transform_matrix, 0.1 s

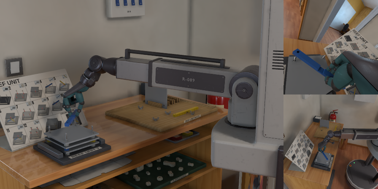R 765 57 147, -2 4 -100, 92 38 0, 11, tips 15 33 122, 24 59 122, 6 59 123, -8 29 68, -16 30 61. Base. Camera -170 1301 627, 43 -87 -25, -90 -44 -1
matrix: -0.380 0.925 -0.019 0.765 0.924 0.380 0.038 0.057 0.042 -0.003 -0.999 0.147; gripper: 0.011; thumb: 0.015 0.033 0.122; index: 0.024 0.059 0.122; middle: 0.006 0.059 0.123; ring: -0.008 0.029 0.068; little: -0.016 0.030 0.061
base: 0.000 0.000 0.000

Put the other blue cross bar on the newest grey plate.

matrix: -0.384 0.923 -0.017 0.768 0.922 0.384 0.046 0.065 0.049 0.002 -0.999 0.134; gripper: 0.000; thumb: 0.018 0.057 0.112; index: 0.022 0.049 0.119; middle: 0.006 0.049 0.118; ring: -0.008 0.028 0.066; little: -0.015 0.030 0.063
